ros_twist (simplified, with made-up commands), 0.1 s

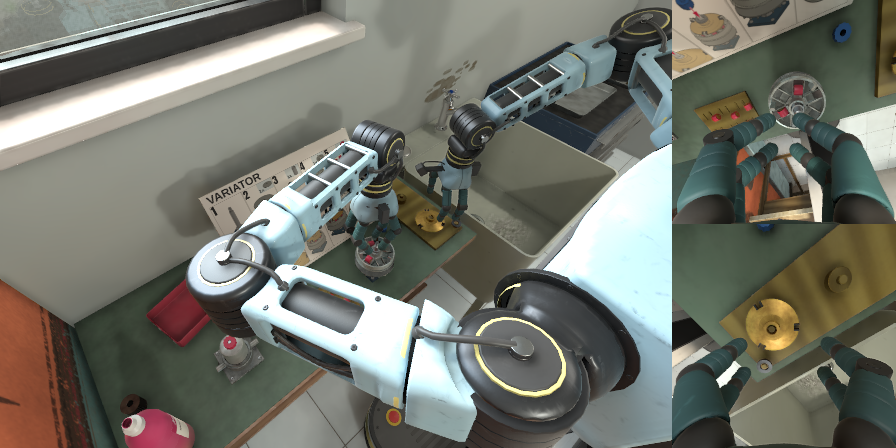R 393 -164 70, 0 0 -100, 85 -52 0, 76, tips 18 -46 131, 19 46 131, -19 46 131, -19 -46 131. L 379 85 125, -13 4 -99, -29 -96 0, 17, tips 19 16 131, 19 -16 131, -19 -14 130, -19 14 130. Base. Camera 99 391 684, 50 -38 -78, -59 -80 1

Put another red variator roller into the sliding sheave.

right_twist: {linear: {x: 0.000, y: 0.000, z: 0.000}, angular: {x: 0.00, y: 0.00, z: 0.00}}
right_gripper: {position: 0.076}
right_thumb: {thumb_x: 0.000, thumb_y: 0.000, thumb_z: 0.000}
right_index: {index_x: 0.000, index_y: 0.000, index_z: 0.000}
right_middle: {middle_x: 0.000, middle_y: 0.000, middle_z: 0.000}
right_ring: {ring_x: 0.000, ring_y: 0.000, ring_z: 0.000}
left_twist: {linear: {x: -0.022, y: 0.203, z: -0.052}, angular: {x: 0.04, y: 0.07, z: 0.58}}
left_gripper: {position: 0.017}
left_thumb: {thumb_x: 0.000, thumb_y: 0.000, thumb_z: 0.000}
left_index: {index_x: 0.000, index_y: 0.000, index_z: 0.000}
left_middle: {middle_x: 0.000, middle_y: 0.000, middle_z: 0.000}
left_ring: {ring_x: 0.000, ring_y: 0.012, ring_z: 0.006}
cmd_vel: {linear: {x: 0.000, y: 0.000}, angular: {z: 0.00}}
